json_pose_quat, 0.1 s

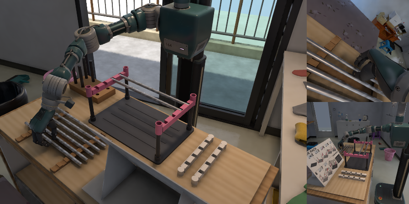R 739 -133 819, -11 0 -99, 99 -1 -11, 19, tips 15 30 125, 24 64 125, 6 64 125, -10 40 66, -22 39 59. Base. Camera 1083 635 1536, -65 -49 -58, -62 79 2
{"arm": {"position": [0.739, -0.133, 0.819], "rotation": [0.038, -0.709, -0.704, 0.038], "gripper": 0.019, "thumb": [0.015, 0.030, 0.125], "index": [0.024, 0.064, 0.125], "middle": [0.006, 0.064, 0.125], "ring": [-0.010, 0.040, 0.066], "little": [-0.022, 0.039, 0.059]}, "base": [0.000, 0.000, 0.000]}

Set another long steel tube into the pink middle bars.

{"arm": {"position": [0.738, -0.134, 0.813], "index": [0.024, 0.064, 0.126], "ring": [-0.010, 0.040, 0.065], "little": [-0.021, 0.039, 0.059]}}
